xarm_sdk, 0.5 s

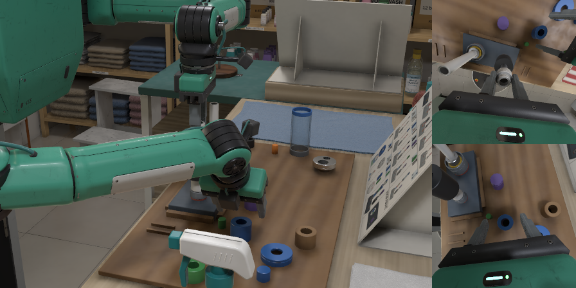R 627 -155 80, 1 57 -82, 100 -1 0, 70. L 511 -58 190, 0 0 -100, 7 -100 0, 35. Base. Camera 860 -1105 619, -26 88 -39, 96 29 1
right.set_servo_cartesian([627.1, -155.3, 80.2, 179.9, -35.1, 89.4])
right.set_gripper_position(543)
left.set_servo_cartesian([510.7, -57.7, 190.1, -179.9, 0.0, 4.3])
left.set_gripper_position(267)
base.move(0.0, 0.0, 0.0)

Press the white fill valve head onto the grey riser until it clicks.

right.set_servo_cartesian([626.7, -155.5, 75.2, 179.9, -35.0, 89.4])
right.set_gripper_position(442)
left.set_servo_cartesian([510.6, -58.0, 183.5, -179.9, 0.0, 4.3])
left.set_gripper_position(192)
base.move(0.1, 0.0, 0.0)
